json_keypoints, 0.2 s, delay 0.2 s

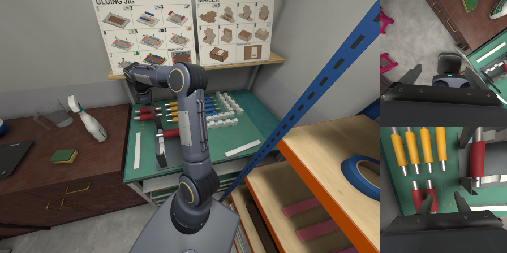R 492 -427 157, -4 -14 -99, -69 72 -7, 54. L 458 145 391, 0 0 -100, 0 -100 0, 110. Base. Head -58 49. Camera 14 -67 639, 35 -56 -75, -85 -53 0
{"right": {"points": [497.1, -409.6, 276.0, 517.4, -453.6, 160.1, 466.2, -400.2, 154.6]}, "left": {"points": [458.5, 145.3, 511.4, 458.4, 80.4, 391.3, 458.4, 210.4, 391.4]}, "base": [0.0, 0.0, 0.000], "head": [-1.011, 0.854]}

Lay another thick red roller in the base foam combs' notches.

{"right": {"points": [545.1, -401.1, 210.6, 573.6, -457.6, 102.0, 522.5, -405.8, 87.1]}, "left": {"points": [458.5, 145.5, 511.4, 458.4, 80.6, 391.4, 458.4, 210.6, 391.4]}, "base": [0.0, 0.1, 0.000], "head": [-1.008, 0.852]}
